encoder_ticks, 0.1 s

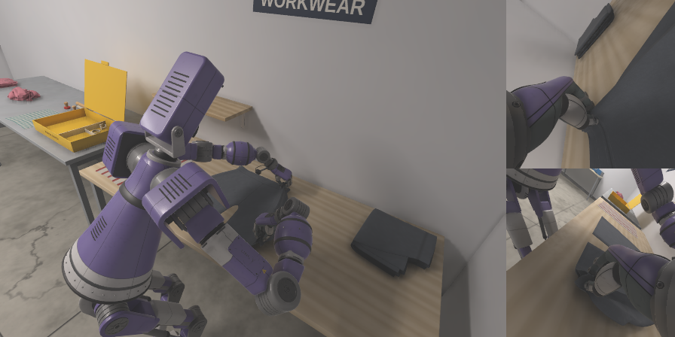R joints 53 56 -28 117 95 -86 -62, 367 -190 861, 0 0 -100, -24 97 0, 1, tips 16 44 123, 22 60 124, 4 58 126, -13 55 121. L joints 96 14 -70 48 76 -40 -41, 717 27 835, 31 6 -95, -47 87 -11, 2, tips 16 -36 125, 22 -54 125, 8 -51 127, -12 -47 122. Torso joints 399. Base. Camera -179 -687 1639, 58 62 -53, 76 -65 7
2647,2691,1728,3380,3134,1065,1340,1,16,44,123,22,60,124,4,58,126,-13,55,121,3139,2207,1249,2597,2914,1592,1582,2,16,-36,125,22,-54,125,8,-51,127,-12,-47,122,399,0,0,2048

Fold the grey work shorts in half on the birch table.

2687,2678,1727,3412,3148,1040,1396,0,19,69,110,21,46,119,5,47,121,-12,55,121,3129,2251,1255,2668,2905,1603,1599,0,19,-70,109,20,-37,117,5,-38,120,-12,-47,122,399,0,0,2048
